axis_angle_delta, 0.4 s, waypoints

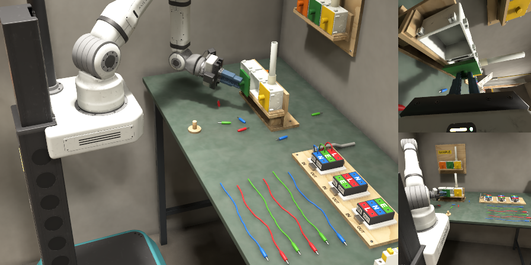R 538 14 112, 67 -71 -20, -1 -27 96, 15. Base. Camera -233 -1553 1015, 31 78 -54, 93 -37 0

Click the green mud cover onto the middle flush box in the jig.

position: 1.4 -2.4 -0.5; rotation: -0.07 -0.81 0.58 0.8; gripper: 0.0
base: 0.0 0.0 0.0
